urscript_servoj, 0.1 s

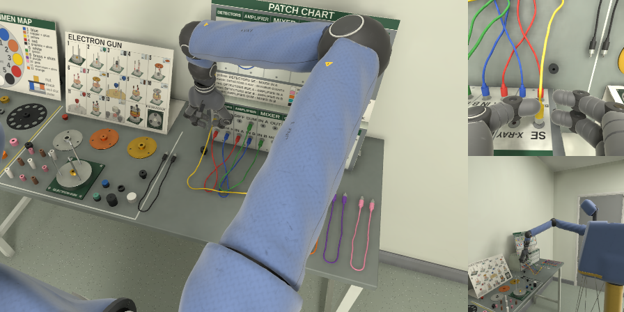R joints 104 15 -116 90 -64 5 76, 858 25 978, 17 3 -98, 0 100 3, 14, tips 0 -19 158, 15 18 161, -15 18 161. Torso joints 752. Base. Camera 24 -310 1843, 63 19 -75, 29 -96 0
servoj([1.8211, 0.2534, -2.0190, 1.5677, -1.1140, 0.0809, 1.3217])
rq_move(231)
set_thumb([0.000, -0.019, 0.158])
set_index([0.015, 0.018, 0.161])
set_middle([-0.015, 0.018, 0.161])
set_torso([0.752])
set_base([0.000, 0.000, 0.0000])

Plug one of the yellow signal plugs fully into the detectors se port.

servoj([1.8177, 0.2485, -2.0212, 1.5401, -1.1104, 0.0872, 1.3004])
rq_move(229)
set_thumb([0.000, -0.020, 0.159])
set_middle([-0.015, 0.017, 0.160])
set_base([0.000, 0.000, 0.0002])
